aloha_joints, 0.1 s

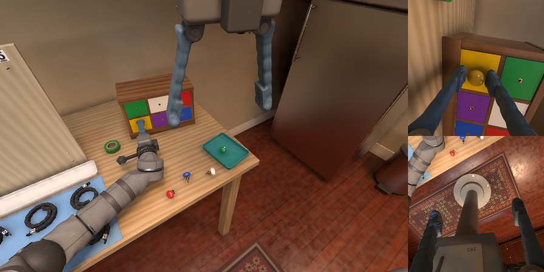R joints 127 33 -81 114 -94 127 -139, 327 -94 1255, 0 0 -100, 5 -100 0, 124. L joints 39 13 -60 74 -26 -65 15, 761 99 870, 98 13 -12, 13 -1 99, 35. Camera 100 -18 1430, 70 -16 -70, -22 -98 0
[0.681, 0.231, -1.044, 1.287, -0.460, -1.140, 0.263, 0.28, 2.222, 0.576, -1.412, 1.995, -1.633, 2.218, -2.434, 1.00]

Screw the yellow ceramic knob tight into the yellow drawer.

[0.681, 0.232, -1.043, 1.290, -0.454, -1.138, 0.261, 0.15, 2.222, 0.576, -1.412, 1.995, -1.633, 2.218, -2.434, 1.00]
